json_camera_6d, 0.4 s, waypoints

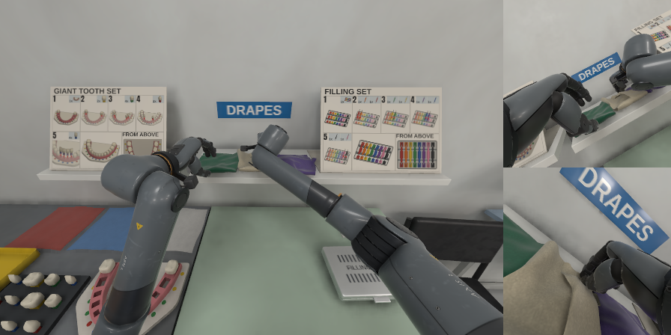R 44 -59 751, 0 56 83, -3 -83 56, 0, tips 17 43 122, 24 52 125, 6 48 123, -14 43 57. L -122 -14 521, 30 34 89, -8 94 -33, 40, tips 17 -18 123, 26 -75 125, 6 -75 125, -13 -41 66. Base. Head 0 30. Camera 1452, 0 -87 -50
{"right": {"position": [0.044, -0.059, 0.751], "rotation": [-1.000, 0.022, -0.018, -0.028, -0.828, 0.560], "gripper": 0.000, "thumb": [0.017, 0.043, 0.122], "index": [0.024, 0.052, 0.125], "middle": [0.006, 0.048, 0.123], "ring": [-0.014, 0.043, 0.057]}, "left": {"position": [-0.122, -0.014, 0.521], "rotation": [0.951, -0.028, -0.307, -0.080, 0.939, -0.334], "gripper": 0.040, "thumb": [0.017, -0.018, 0.123], "index": [0.026, -0.075, 0.125], "middle": [0.006, -0.075, 0.125], "ring": [-0.013, -0.041, 0.066]}, "base": [0.000, 0.000, 0.000], "head": [0.001, 0.522]}

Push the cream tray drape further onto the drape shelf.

{"right": {"position": [0.045, -0.075, 0.740], "rotation": [-1.000, 0.022, -0.018, -0.028, -0.828, 0.560], "gripper": 0.000, "thumb": [0.019, 0.056, 0.117], "index": [0.023, 0.043, 0.121], "middle": [0.006, 0.042, 0.120], "ring": [-0.013, 0.043, 0.056]}, "left": {"position": [-0.122, -0.014, 0.522], "rotation": [0.951, -0.028, -0.307, -0.080, 0.939, -0.334], "gripper": 0.040, "thumb": [0.017, -0.018, 0.123], "index": [0.026, -0.075, 0.125], "middle": [0.006, -0.075, 0.125], "ring": [-0.013, -0.041, 0.067]}, "base": [0.000, 0.000, 0.000], "head": [0.001, 0.522]}
